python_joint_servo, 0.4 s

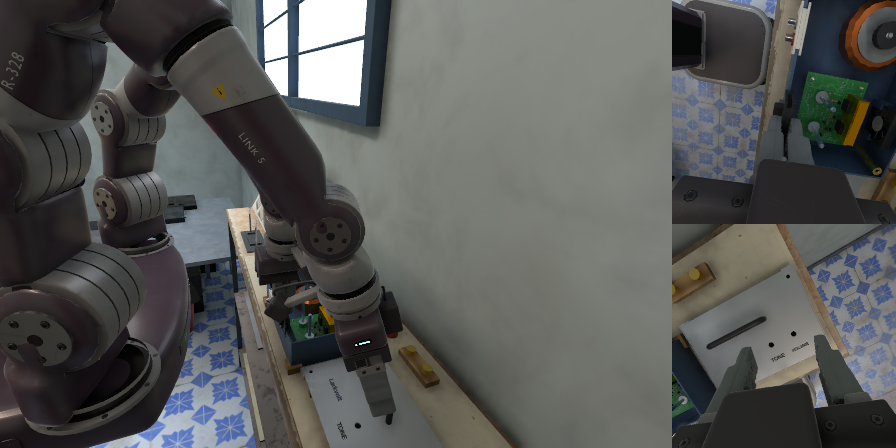R joints 18 -7 28 122 2 19 -2, 374 -290 1002, 29 -9 -95, -31 -95 -1, 61. L joints -46 13 28 100 -6 44 140, 313 -47 959, -1 11 -99, 100 0 -1, 8. Torso joints 694. Base. Camera 196 -556 1336, 36 85 -38, 93 -37 5
right.servo_j([0.316, -0.123, 0.491, 2.125, 0.026, 0.339, -0.028])
right.gripper.move(0.061)
left.servo_j([-0.795, 0.223, 0.489, 1.747, -0.102, 0.769, 2.444])
left.gripper.move(0.008)
torso.move(0.694)
base.move(0.000, 0.000, 0.000)

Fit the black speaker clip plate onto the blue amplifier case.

right.servo_j([0.318, -0.122, 0.491, 2.125, 0.028, 0.340, -0.031])
left.servo_j([-0.780, 0.213, 0.500, 1.760, -0.062, 0.725, 2.401])
left.gripper.move(0.000)
